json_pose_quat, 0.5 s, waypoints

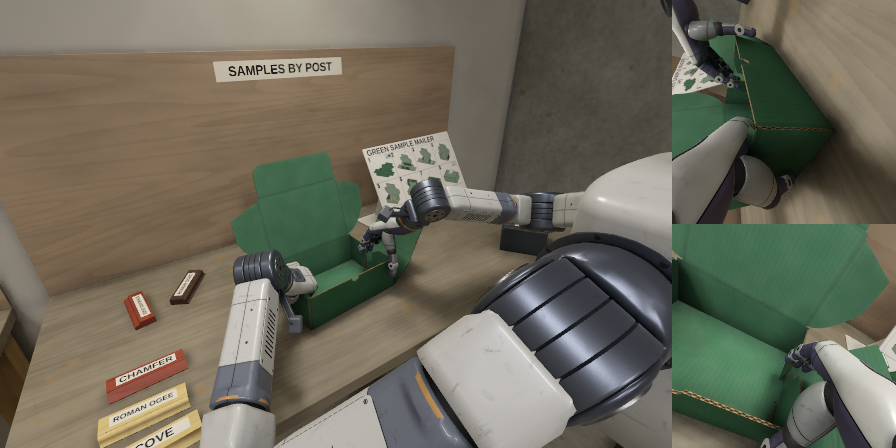R 554 25 62, 5 17 -98, 100 2 5, 96, tips 15 -14 122, 21 107 123, 4 109 124, -12 109 121, -28 105 102. L 568 256 25, 54 9 -84, -13 99 3, 4, tips 12 -38 123, 20 -57 124, 4 -57 124, -13 -57 121, -28 -57 109. Base. Camera -16 465 508, 78 -45 -43, -52 -86 -5
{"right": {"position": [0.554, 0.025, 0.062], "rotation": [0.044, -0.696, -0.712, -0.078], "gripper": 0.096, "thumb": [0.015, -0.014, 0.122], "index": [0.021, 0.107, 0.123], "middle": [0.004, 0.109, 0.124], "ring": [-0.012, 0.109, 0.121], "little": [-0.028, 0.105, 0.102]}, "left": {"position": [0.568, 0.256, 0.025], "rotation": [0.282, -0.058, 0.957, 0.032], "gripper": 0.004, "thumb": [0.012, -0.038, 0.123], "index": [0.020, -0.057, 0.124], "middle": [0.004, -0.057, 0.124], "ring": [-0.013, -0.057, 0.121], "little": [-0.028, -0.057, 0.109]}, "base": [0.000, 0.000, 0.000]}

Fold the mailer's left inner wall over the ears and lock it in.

{"right": {"position": [0.552, 0.024, 0.061], "rotation": [0.044, -0.696, -0.713, -0.077], "thumb": [0.016, -0.015, 0.122], "index": [0.021, 0.108, 0.123], "middle": [0.005, 0.108, 0.124], "little": [-0.028, 0.106, 0.101]}, "left": {"position": [0.565, 0.256, 0.026], "rotation": [0.284, -0.058, 0.957, 0.030], "gripper": 0.000, "thumb": [0.014, -0.054, 0.117], "index": [0.020, -0.050, 0.121], "middle": [0.004, -0.053, 0.122], "ring": [-0.012, -0.055, 0.120]}}
